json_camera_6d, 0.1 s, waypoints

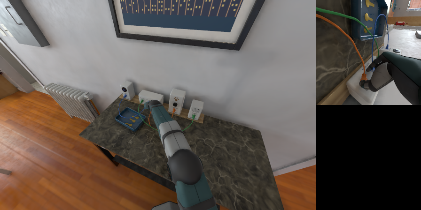R -33 7 838, 42 -2 91, -90 -10 42, 19, tips 15 23 124, 15 71 125, 7 44 70. Base. Head 75 45. Camera 669, 0 -71 -71
{"arm": {"position": [-0.033, 0.007, 0.838], "rotation": [-0.084, 0.995, 0.062, -0.903, -0.102, 0.417], "gripper": 0.019, "thumb": [0.015, 0.023, 0.124], "index": [0.015, 0.071, 0.125], "middle": [0.007, 0.044, 0.070]}, "base": [0.000, 0.000, 0.000], "head": [1.308, 0.787]}

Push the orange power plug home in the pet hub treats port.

{"arm": {"position": [-0.038, 0.009, 0.805], "rotation": [-0.091, 0.994, 0.062, -0.897, -0.109, 0.428], "gripper": 0.020, "thumb": [0.015, 0.022, 0.124], "index": [0.015, 0.071, 0.125], "middle": [0.006, 0.044, 0.073]}, "base": [0.000, 0.000, 0.000], "head": [1.303, 0.785]}
